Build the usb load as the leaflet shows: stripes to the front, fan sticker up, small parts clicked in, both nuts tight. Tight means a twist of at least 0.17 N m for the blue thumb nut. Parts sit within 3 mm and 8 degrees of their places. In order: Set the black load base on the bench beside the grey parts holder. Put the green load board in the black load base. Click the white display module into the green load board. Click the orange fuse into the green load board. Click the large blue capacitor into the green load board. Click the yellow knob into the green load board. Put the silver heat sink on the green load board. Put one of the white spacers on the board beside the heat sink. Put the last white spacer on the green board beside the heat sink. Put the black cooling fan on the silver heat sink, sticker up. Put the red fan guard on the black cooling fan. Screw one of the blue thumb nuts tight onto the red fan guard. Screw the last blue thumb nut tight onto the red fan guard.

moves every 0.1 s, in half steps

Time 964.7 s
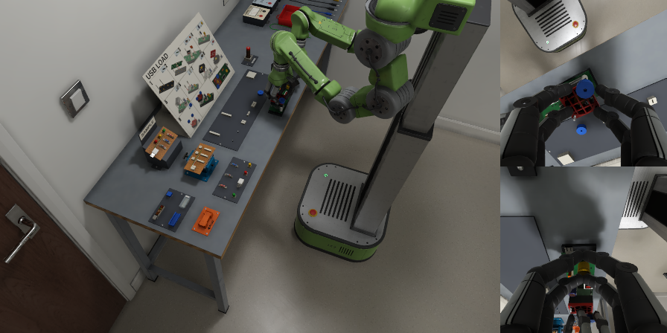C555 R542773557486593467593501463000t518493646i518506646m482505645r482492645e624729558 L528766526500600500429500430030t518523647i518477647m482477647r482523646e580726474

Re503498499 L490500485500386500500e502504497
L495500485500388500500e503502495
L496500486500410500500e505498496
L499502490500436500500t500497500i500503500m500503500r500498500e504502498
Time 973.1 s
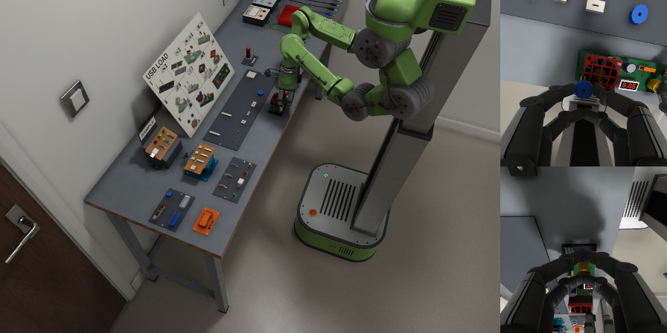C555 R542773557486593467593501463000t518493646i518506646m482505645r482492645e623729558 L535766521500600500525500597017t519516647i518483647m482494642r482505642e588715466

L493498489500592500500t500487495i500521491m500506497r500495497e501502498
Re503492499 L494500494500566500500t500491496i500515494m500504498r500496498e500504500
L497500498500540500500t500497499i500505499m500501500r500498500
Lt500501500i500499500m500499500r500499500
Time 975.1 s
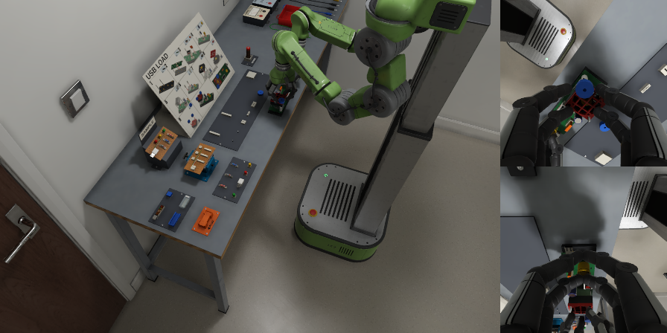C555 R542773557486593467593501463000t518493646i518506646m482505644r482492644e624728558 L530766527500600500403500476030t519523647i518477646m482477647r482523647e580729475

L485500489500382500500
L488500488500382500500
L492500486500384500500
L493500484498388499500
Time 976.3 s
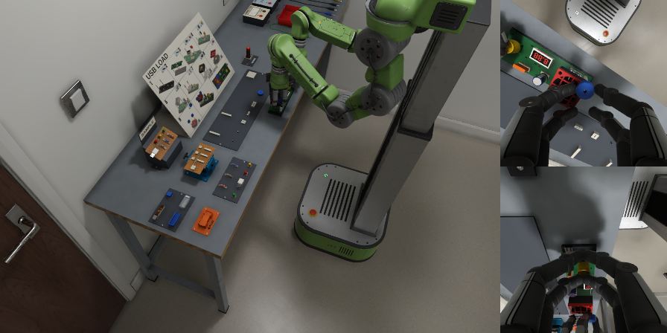C555 R542773557486593467593501463000t518493646i518506646m482505644r482492644e624728558 L526766522500600500514500401023t519521647i518483647m482485647r482515647e579732474

L500500500500504500500m500505500r500495500
Re503504499 L501500503500518500500t499500500m500505500r500495500e503490499
L500500504500536500500m500506500r500495500
L499500509500558500500m500506500r500494500
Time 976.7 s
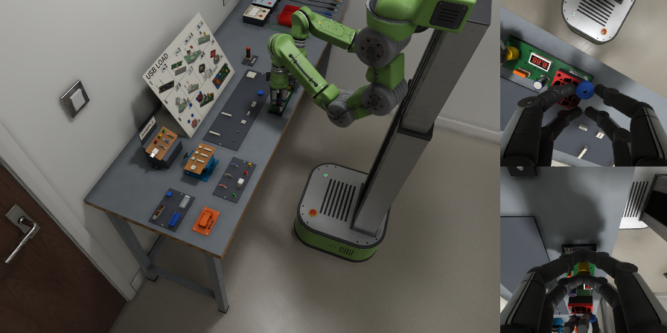C555 R542773557486594467593501463000t518493646i518506646m482505644r482492644e624728558 L526766523500600500502500400024t518521647i518481647m482491647r482509647e580730474

L501500510500574500500t500495499i500508498m500507497r500493497
L505500512500580500500t500483494i500524490m500522488r500478488
L505500512500582500500t500499500i500501500m500503499r500497499
L507500511500582500500t500491497i500514495m500515493r500485493
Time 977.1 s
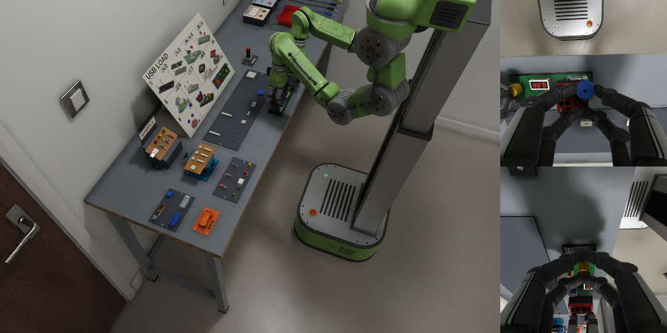C555 R542773557486593467593501463000t518493646i518506646m482505644r482492644e624728558 L527766525500600500450500413019t518519646i518484646m482494646r482506646e579728475

L508500510500582500500t500480491i500528485m500529482r500471482
L509500508500582500500t500471485i500540475m500540470r500461470
L509500508500584500500m500539470
L510498506500584500500r500461471
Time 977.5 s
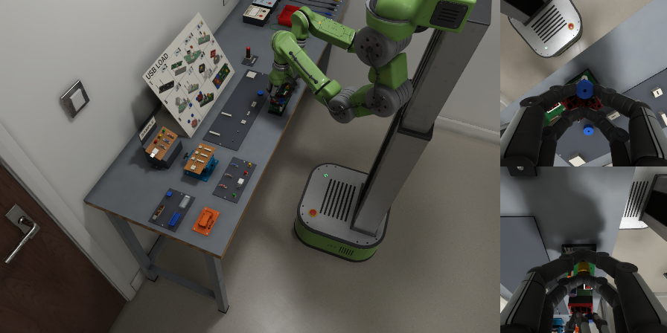C555 R542773557486593467593501463000t518493646i518506646m482505644r482492644e624728558 L529767526500600499411500455017t519518646i518485646m482496646r482505646e580726474

L511498504500582500500
L511498502500582500500
L512498500500584500500
L512498500500584500500
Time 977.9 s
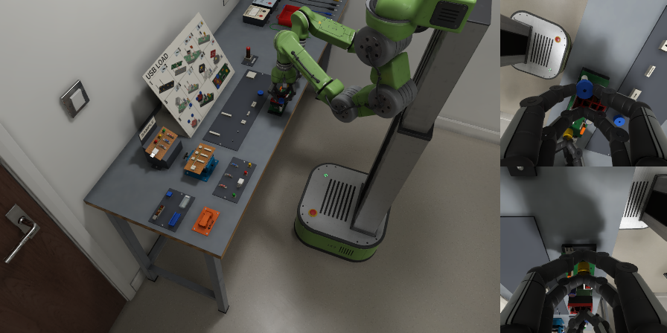C555 R542773557486594467593501463000t518493646i518506646m482505644r482492644e624728558 L531767527500600499401500512017t519517645i518485646m482496646r482505646e582723473

L511498497501582498500
L509498496501582498500
L510498494500580500500
L506498497499562502500
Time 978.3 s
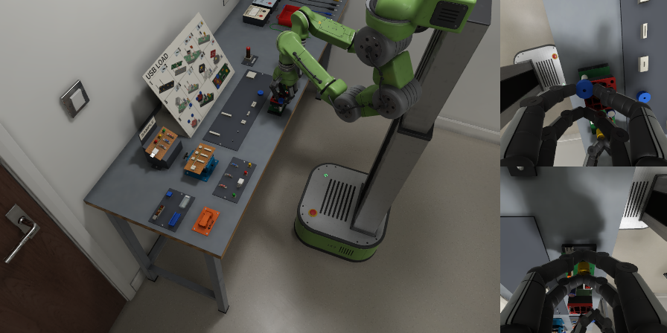C555 R542773557486594468593501463000t518493646i518506646m482505644r482492644e624728558 L533767526500600500423500564017t519517645i518485646m482496646r482505646e584721471

L505498499500542500500
L503498499500530500500
L504498498500528500500
L504498498500528500500
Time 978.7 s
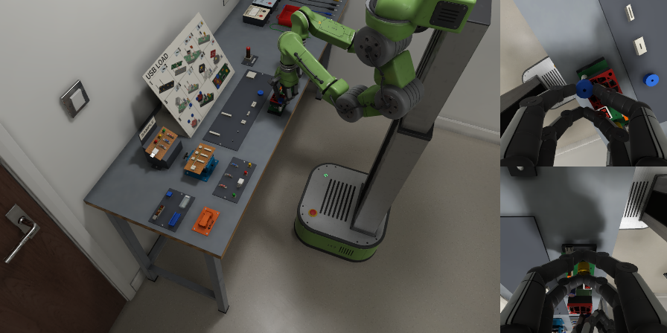C555 R542773557486594468593501463000t518493646i518506646m482505644r482492644e624728558 L534767525500600500441500581017t519517645i518484646m482496646r482505646e585720470

L503498499500528500500
L503498499500528500500i501540475
R500500500500500500500 L499500502500492500500i501540475
Li501540475
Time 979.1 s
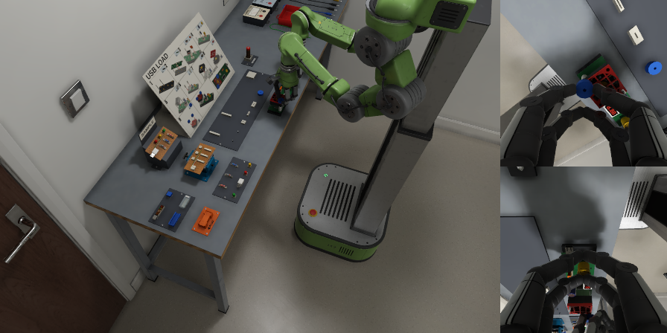C555 R542773557486593467593501463000t518493646i518506646m482505644r482492644e624728558 L534767525500600500451500587017t519517645i518485646m482496646r482505646e585719469

Rr500501500 Li501540475
Li502540475
Rr500502500 Li502540475
Li502540475
R503504499 L504500498500504500500i502539475
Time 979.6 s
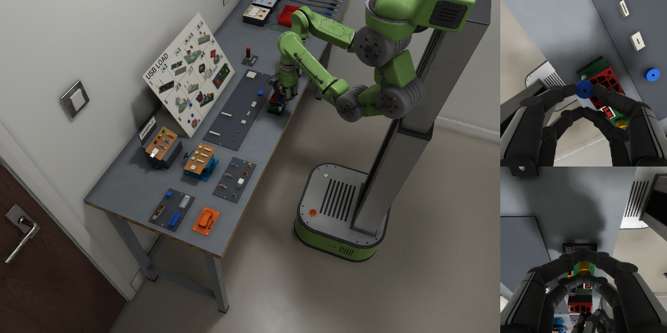C555 R541773557486593467593501463000t518493646i518506646m482506645r482492645e624728558 L534767525500600500446500584017t519517645i518485646m482496646r482505646e585720470

R503510499 L504500498500514500500i502539475
R503514499 L505500496500522500500i502539475
Rm500497500 L505498496500528500500i502540475
Rm500497500 L503500495500524500500i502539475
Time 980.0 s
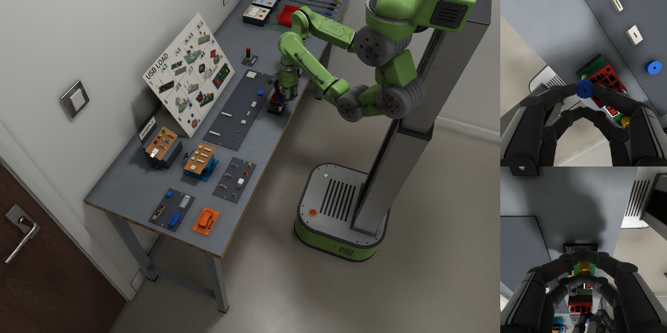C555 R541773557485593467593501463000t518493646i518506646m482506645r482493645e624728558 L534767524500600500458500591017t519518645i518485646m482496646r482505646e585719469

Rr500502500 L502500497500514500500i502539475
Li502539475
Rm500497500 Li502539475
Li502540475
L503500499500506500500i503539475
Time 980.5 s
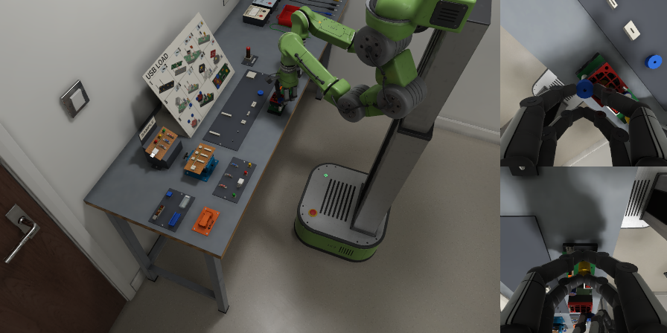C555 R541773557485593467593501463000t518493646i518506646m482506645r482492645e624728558 L534767524500600500463500593017t519518645i518485646m482496646r482505646e586719469

Rm500496500r500503500 L502500497500514500500i503539475
L503498495500524500500i503540475
L503500495500528500500i503539475
L502500497500526500500i503539475
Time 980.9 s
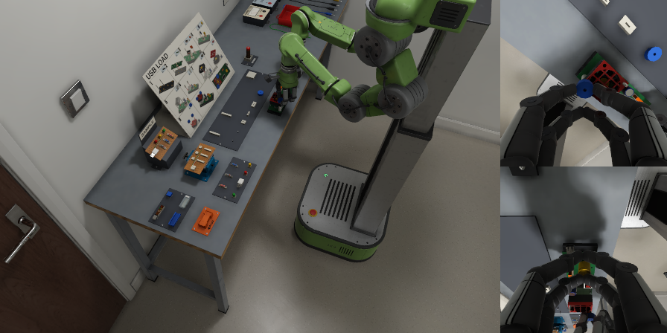C555 R541773557485593467593501463000t518493646i518506646m482506645r482492645e624728558 L535767524500600500473500596017t520518645i518485646m482496646r482505646e586718468

Li503540475
Lt498473486i503540475
Li503540475
Li504540475
L503500499500506500500i504540475
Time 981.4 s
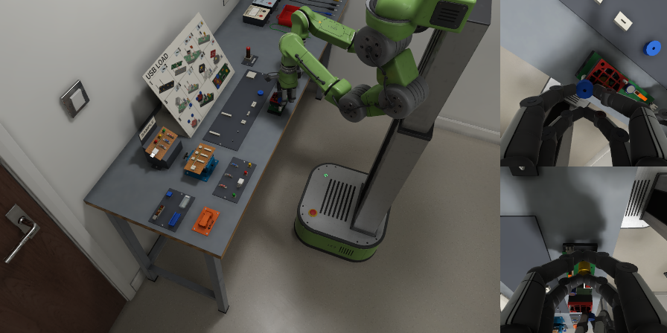C555 R541773557485593467593501463000t518493646i518506646m482506645r482492645e624728558 L535767523500600500481500598017t519517645i518485646m482496646r482505646e586718468

L502500497500516500500i504540475
L503498495500526500500i504540475
L503498495500532500500i504540475
L502500497500528500500i504539475
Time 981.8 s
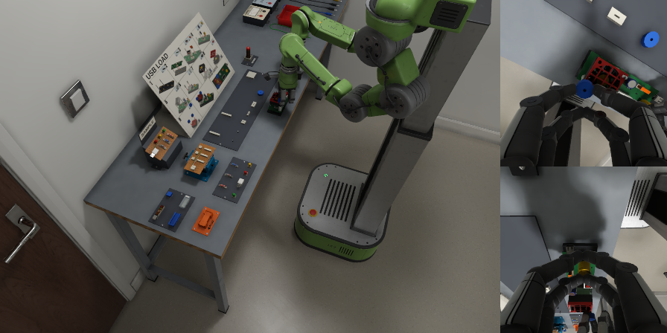C555 R541773557485593467593501463000t518493646i518506646m482506645r482492645e624728558 L535767523499600500495500600017t519518645i518484646m482496646r482505646e587717468

L502500497i504540475
Li504540475
Li504540475
Rr500504500 Li504540475
Rm500495500 L503498499498508499500i504540475
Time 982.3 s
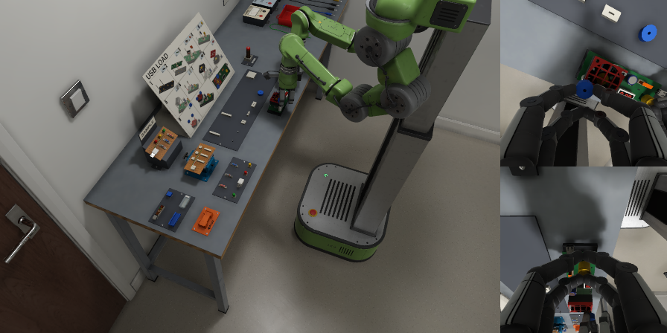C555 R541773557485593467593501463000t518493646i518506646m482506645r482493645e624728558 L535767522499600500502500600017t518518645i518485646m482496646r482505646e587717467

Rm500495499r500504499 L502498497498518499500i504540475
L500500496500528500500i504540475
L501500494500534500500i504540475
L500498496500530500500i504540475
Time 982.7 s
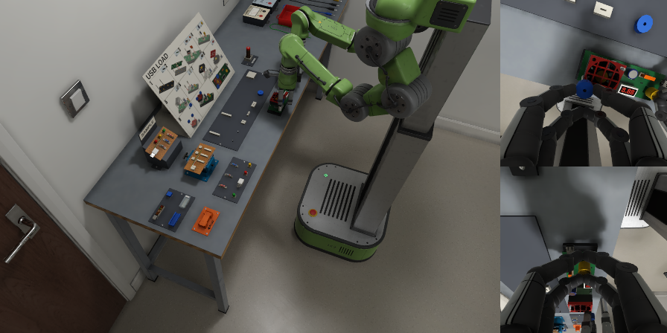C555 R541773557485593467593501463000t518493646i518506646m482506645r482492645e624728558 L535767522500600500517500598017t519518646i518484646m482496646r482505646e587716467

L501500498500518500500i504540475
L501500498i504540475
Li504540475
Li504540475
Lt499484494i503524489m500524487r500476487
Lt500499499i500503499m500503499r500497499
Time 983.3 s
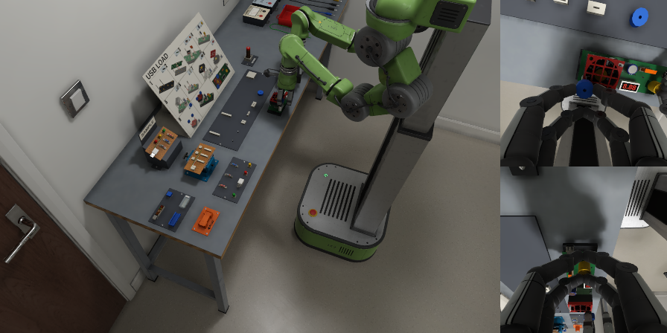C555 R541773557485593467593501463000t518493646i518506646m482505645r482492645e624728558 L534767521500600500524500597017t519518646i518484646m482495646r482505646e588716467

Lt500501500i500499500m500499500r500501500
Lt500501500i500499500m500499500
Lt500501500i500499500m500499499r500501499
Lt500502499i500498499m500498499r500502499
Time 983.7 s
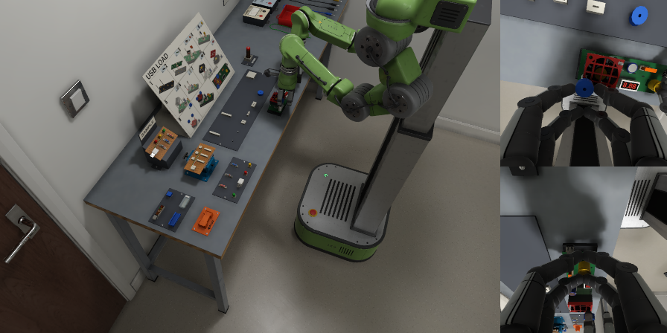C555 R541773557485593467593502463000t518493646i518506646m482505645r482492645e624728558 L535767521499600500525500597023t519521646i518482646m482493646r482508646e588716467

R503514499 Lt499507500i500494500m500491500r500509500
Li500493500m500485500r500514500
Lt499504501i500496501
Lt500499500i500500501m500492500
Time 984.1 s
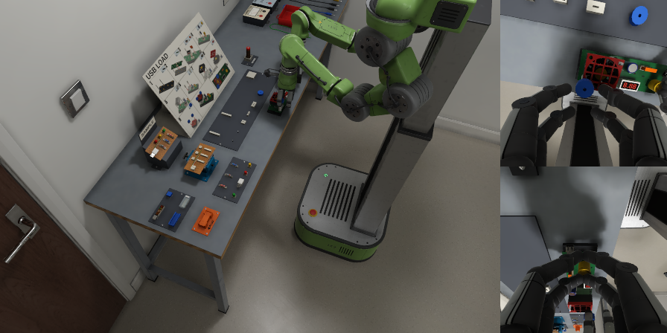C555 R541773557485593467593502463000t518493646i518506646m482505645r482492645e624728558 L535767521500600500525500597035t518527646i518476647m482480646r482520646e588716467

R503508499 L500492500t500497500i500502500
R503494499 L500476500t500496500
R503470499 L496462502500496500500t500500501i500498499m500497500r500504500
R500438500 L492456509500486500500i500497500m500497500
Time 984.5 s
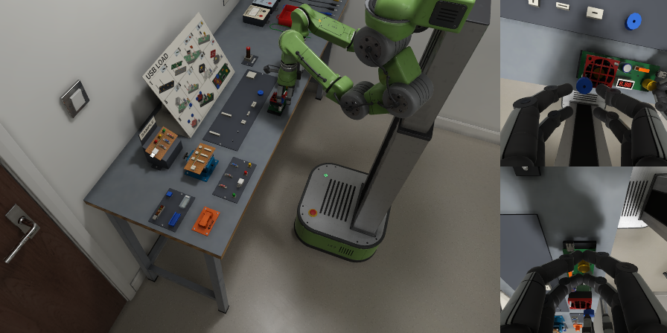C555 R541771557486593467593501463000t518493646i518506646m482505646r482492646e623728558 L534762521499600500524500597030t518524646i518477646m482478646r482522646e587714467

R491422511503498499500 L489462515500464500500
R475426527505496499500 L485476517500436500500
R458444545511492497500 L483490518500416500500
R440466562516490496500 L479498520500408500500
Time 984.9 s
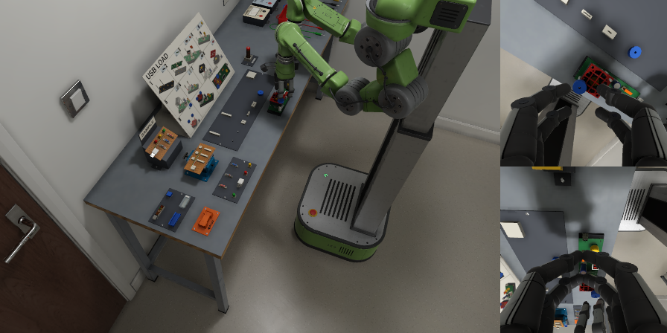C555 R535756564488595472594502466000t518493646i518506646m482505646r482492646e615722561 L531757525500600500477500597034t518525647i518475647m482475646r482525646e583713471

R436484578520488493500 L477502524500408500500
R446490591520486493500 L476506525500408500500
R473492598520486493500 L478506526500406500500
R507492599519488495500m500496499 L479504525502406501500
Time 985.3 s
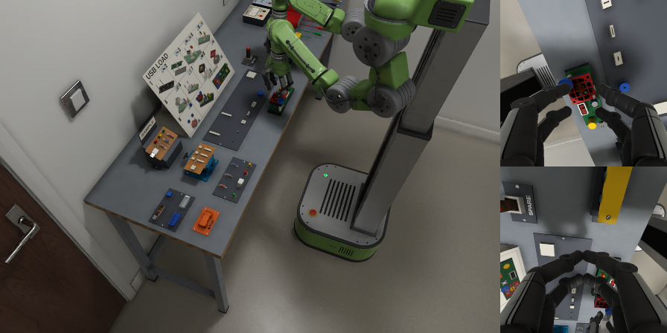C555 R526755583496599484597500476000t518493646i518506646m482505646r482492646e600714567 L525758531500600499422501563034t518525647i518475647m482475646r482525646e578717477

R533492598518490497500e497490512 L479502525502406501500e476506525
R549492598517490498500e514484515 L480504523502406501500e476506525
R551494595515490497500 L479504525500406500500e472508528
R551496590515492495500 L477506524500406500500e474508529
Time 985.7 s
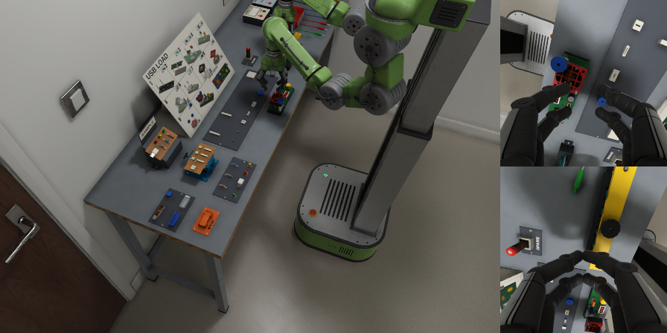C555 R536753603498600494598501482000t518493646i518506646m482505646r482492646e602710570 L521759536500600500400500501034t518525647i518475647m482475646r482525646e573719482

R542496578515492495500r500504499 L476506525500406500500e476504525
R531496558511494497500 L476504525502406501500
R520498533m500497498 L476504525502406501500
R510498511503498499500r500504498 L477504524500406500500
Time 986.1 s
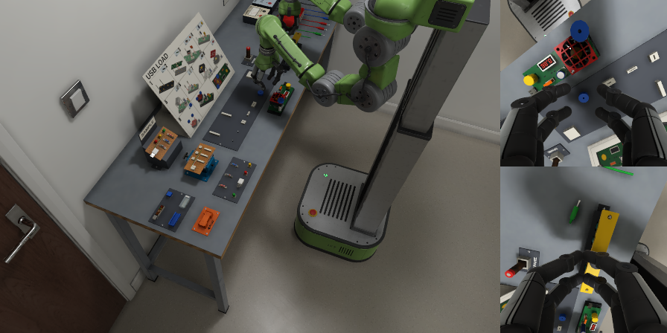C555 R541753614500600500599500486000t518493646i518506646m482505646r482492646e603709572 L515761542500600500420500439034t518525647i518475647m482475646r482525646e567720488

L478504522500408500500
L478504522499408502500
L479506520501406503500
L482510519502406501500
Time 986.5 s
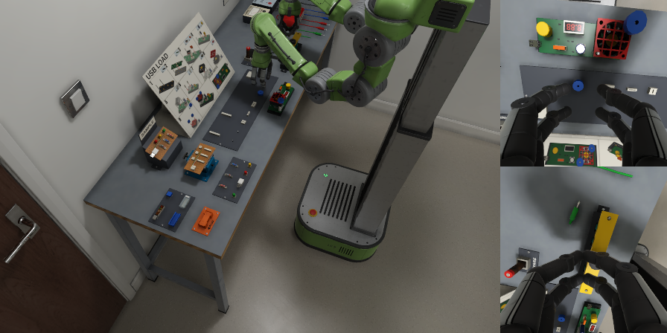C555 R541753614500600500599500486000t518493646i518506646m482505646r482492646e603709572 L511762546500600500466500406034t518525647i518475647m482475646r482525646e562722493

L484516516502418501500
L485526514500440500500
L488534512500466500500
L494538506502486501500
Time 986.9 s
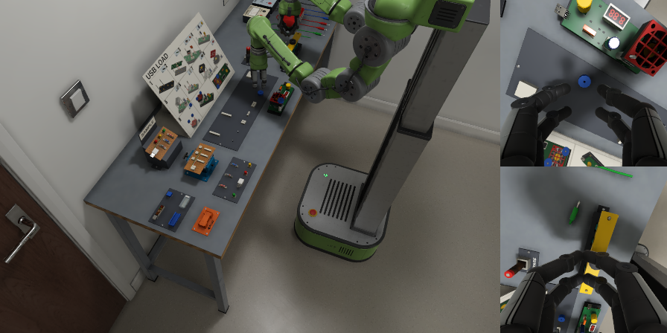C555 R541753614500600500599500486000t518493646i518506646m482505646r482492646e603709572 L508768550500600499511499401034t518525647i518475647m482475646r482525646e559725496

L500532500502496501500
hold
L502504497
hold
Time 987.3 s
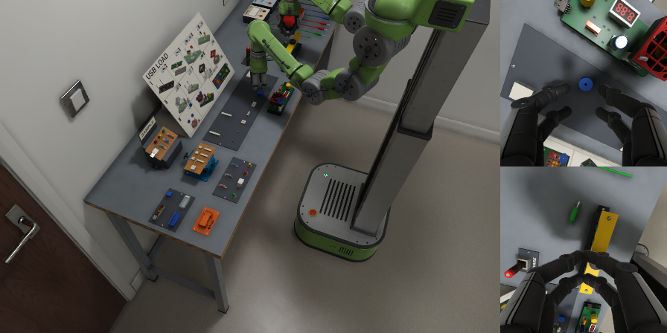C555 R541753614500600500599500486000t518493646i518506646m482505646r482492646e603709572 L508771550500600500512500401034t518525647i518475647m482475646r482525646e560727496

L501500498
hold
Rr500503499
L504498498
L505496496
hold
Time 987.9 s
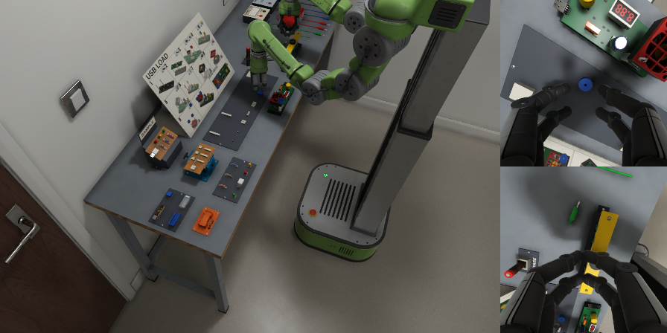C555 R541753614500600500599500486000t518493646i518506646m482505646r482492646e603709572 L508771550500600500512500401034t518525647i518475647m482475646r482525646e560727495

hold
L501500498
R499498497 L499500497
L496508495500496500500
L490518494500492500500
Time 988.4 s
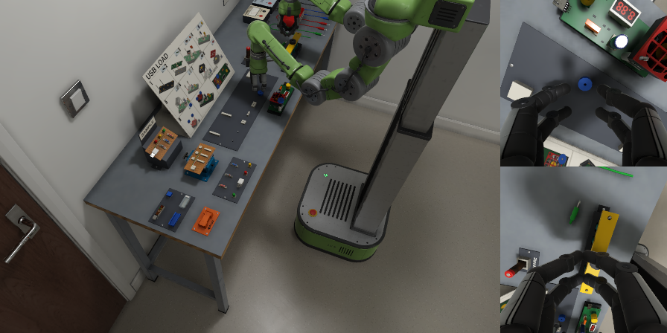C555 R541753614500600500599500486000t518493646i518506646m482505646r482492646e603709572 L507772549500600500513500401034t518525647i518475647m482475646r482525646e560727495

L490534494500492500500
L494542494
L499540497
L501528498
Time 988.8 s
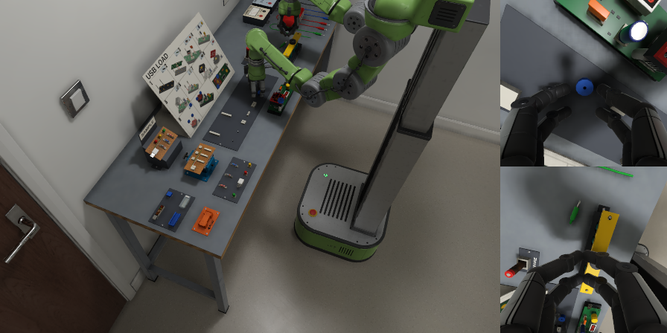C555 R541753614500600500599500486000t518493646i518506646m482505646r482492646e603709572 L506780549500600500516500401034t518525647i518475647m482475646r482525646e560728495

L503514499
hold
hold
Lt500497499i500502500m500502500r500499500
Lt500494499i500505500m500505500r500496500
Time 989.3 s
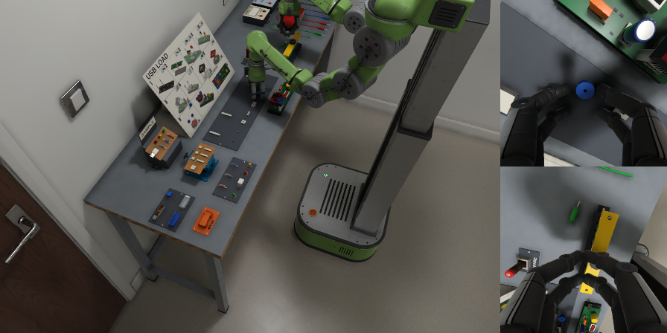C555 R541753614500600500599500486000t518493646i518506646m482505646r482492646e603709572 L506782549500600500516500401034t518525647i518475647m482475646r482525646e560729494

Lt500494500
Lt500496500i500505500m500505500r500496500
Lt500496500i500505500m500505500r500496500
Lt500495500i500505500m500505500r500496500
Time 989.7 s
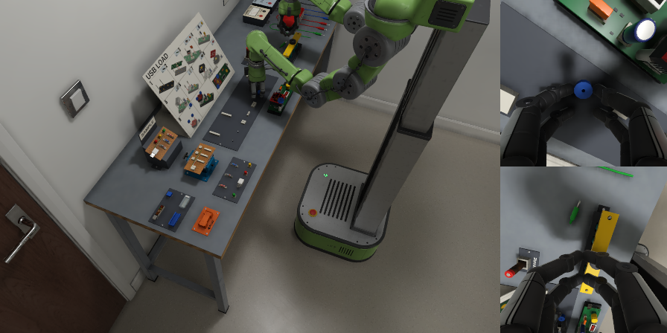C555 R541753614500600500599500486000t518493646i518506646m482505646r482492646e603709572 L506782549500600500516500401023t518519647i518480647m482481646r482521646e560729494

Lt501500500i500500499m500505500r500496501
Lt500501499i500500499m500505500r500496500
Lt500501499m500505500r500496500
Lm500505500r500495500
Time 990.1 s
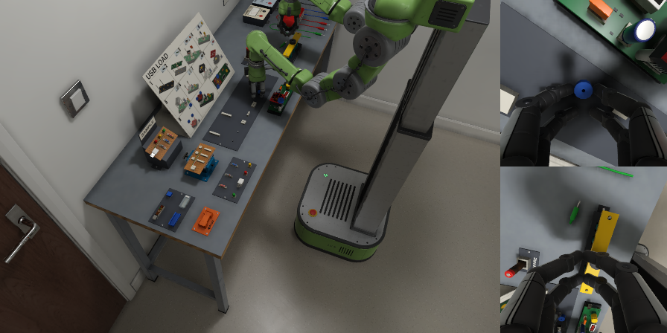C555 R541753614500600500599500486000t518493646i518506646m482505646r482492646e603709572 L506782549500600500516500401024t519519647i518479646m482486647r482517647e560729494

Lm500505500r500495500
Lm500505500r500495500
Lm500505500r500495500
Lm500505500r500495500
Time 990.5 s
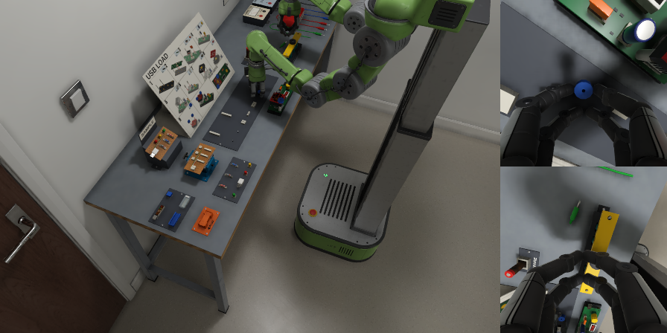C555 R541753614500600500599500486000t518493646i518506646m482505646r482492646e603709572 L506782549500600500516500401024t519519646i518480646m482493647r482510647e560729494

Lr500495500
Lm500501500r500497500
Lt500496499i500506499m500506497r500494497
Lt500492497i500513496m500513493r500488494
Lt500489496i500517494m500517491r500484491
Li500515494r500485492
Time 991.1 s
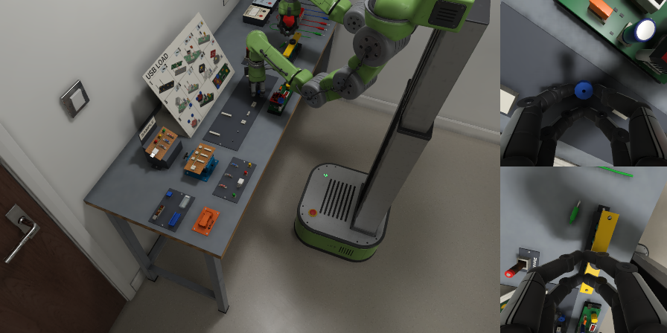C555 R541753614500600500599500486000t518493646i518506646m482505646r482492646e603709572 L506782549500600500516500401020t519518646i518482646m482496646r482507646e560729494

Lt500489496r500485492
hold
hold
R495500485500502500500 L501484498
R486500469497504501500 L502466497
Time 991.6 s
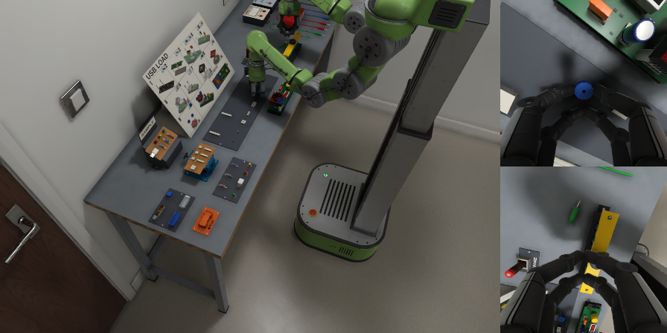C555 R541753614500600500599500486000t518493646i518506646m482505646r482492646e603709572 L506781549500600500516500401020t519518646i518482646m482496646r482506646e560729495

R471500443492506502500 L506448490500496500500
R460500421488508505500 L514440480500490500500
R452500407486510504500 L521442473500478500500
R451502402486512504500 L527452465500468500500
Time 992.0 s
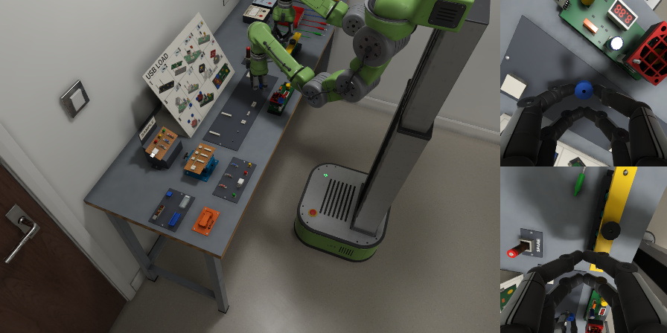C555 R534753602498600495598501482000t518493646i518506646m482505646r482492646e601711570 L508771547500600500521500402020t519518646i518482646m482496646r482506646e561728493

R455502399485512505500 L533460459501464498500
R469502398484512507500 L537464457499462497500
R500502398483514506500 L537464457498462499500
R531502400480514507500 L536464458498462499500
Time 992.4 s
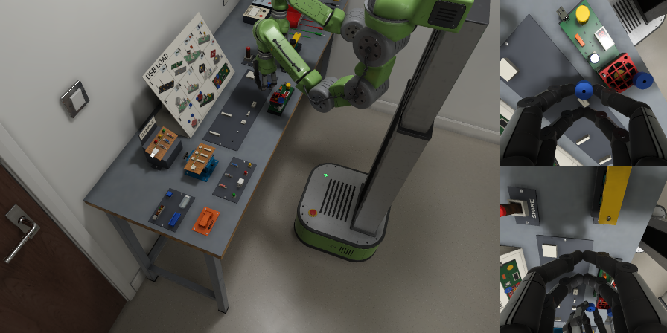C555 R526754581495599485596501473000t518493646i518506646m482505646r482492646e601715566 L514763539500600501545501411020t519518646i518482646m482496646r482506646e567727487

R557504406478514506500 L531468463498468499500
R569508418481514505500e544522484 L526476471498476499500e523464476
R563522432484512504500e577534476 L515488483498486499500
R548538449488510505500e569530480
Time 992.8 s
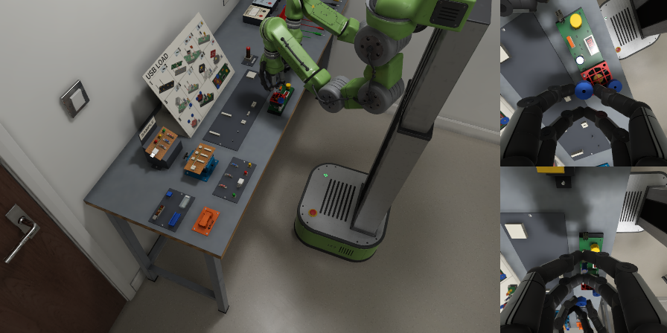C555 R538756561488595472593501463000t518493646i518506646m482505646r482492646e615721560 L520757532500600500563500422020t519518646i518482646m482496646r482506646e572721482

R530556469492506502500
R513560486
R505560496 L500498500
R503554499
